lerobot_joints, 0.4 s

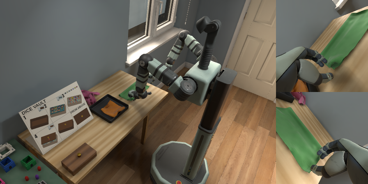R joints 116 21 18 119 -4 42 -33, 497 -128 66, 16 14 -98, 96 22 19, 27, tips 13 20 104, 20 59 105, 5 59 105, -8 34 55. L joints 115 1 -2 118 -27 50 -27, 489 127 50, 20 -15 -97, -94 23 -24, 26, tips 13 -20 105, 20 -59 105, 5 -59 105, -8 -34 55. Torso joints 736. Base. Camera -263 1276 1194, 41 -67 -62, -82 -57 8
{"right_j1.pos": 115.9, "right_j2.pos": 20.6, "right_j3.pos": 17.8, "right_j4.pos": 118.6, "right_j5.pos": -4.2, "right_j6.pos": 42.3, "right_j7.pos": -33.1, "right_grip.pos": 33, "right_thumb_x.pos": 12.9, "right_thumb_y.pos": 19.7, "right_thumb_z.pos": 104.2, "right_index_x.pos": 19.6, "right_index_y.pos": 59.0, "right_index_z.pos": 105.4, "right_middle_x.pos": 5.0, "right_middle_y.pos": 58.8, "right_middle_z.pos": 105.4, "right_ring_x.pos": -8.4, "right_ring_y.pos": 33.6, "right_ring_z.pos": 55.1, "left_j1.pos": 114.6, "left_j2.pos": 0.5, "left_j3.pos": -1.5, "left_j4.pos": 118.3, "left_j5.pos": -27.1, "left_j6.pos": 50.0, "left_j7.pos": -26.8, "left_grip.pos": 32, "left_thumb_x.pos": 12.7, "left_thumb_y.pos": -20.1, "left_thumb_z.pos": 104.6, "left_index_x.pos": 19.8, "left_index_y.pos": -58.7, "left_index_z.pos": 105.4, "left_middle_x.pos": 5.4, "left_middle_y.pos": -59.0, "left_middle_z.pos": 105.5, "left_ring_x.pos": -8.3, "left_ring_y.pos": -34.0, "left_ring_z.pos": 55.4, "t1.pos": 736.2, "forward.pos": 0.0, "left.pos": 0.0, "turn_left.pos": 0.0}

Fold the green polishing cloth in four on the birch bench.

{"right_j1.pos": 119.4, "right_j2.pos": 18.2, "right_j3.pos": 19.4, "right_j4.pos": 118.7, "right_j5.pos": 1.1, "right_j6.pos": 37.2, "right_j7.pos": -30.8, "right_grip.pos": 33, "right_thumb_x.pos": 12.7, "right_thumb_y.pos": 19.4, "right_thumb_z.pos": 104.5, "right_index_x.pos": 19.5, "right_index_y.pos": 59.6, "right_index_z.pos": 105.6, "right_middle_x.pos": 5.3, "right_middle_y.pos": 59.1, "right_middle_z.pos": 105.6, "right_ring_x.pos": -8.3, "right_ring_y.pos": 33.2, "right_ring_z.pos": 54.9, "left_j1.pos": 120.5, "left_j2.pos": -0.1, "left_j3.pos": -2.2, "left_j4.pos": 121.3, "left_j5.pos": -23.9, "left_j6.pos": 44.9, "left_j7.pos": -24.9, "left_grip.pos": 33, "left_thumb_x.pos": 12.7, "left_thumb_y.pos": -20.1, "left_thumb_z.pos": 104.7, "left_index_x.pos": 20.0, "left_index_y.pos": -59.0, "left_index_z.pos": 105.6, "left_middle_x.pos": 5.3, "left_middle_y.pos": -58.4, "left_middle_z.pos": 105.7, "left_ring_x.pos": -8.3, "left_ring_y.pos": -34.1, "left_ring_z.pos": 54.9, "t1.pos": 735.8, "forward.pos": 0.0, "left.pos": 0.0, "turn_left.pos": 0.0}
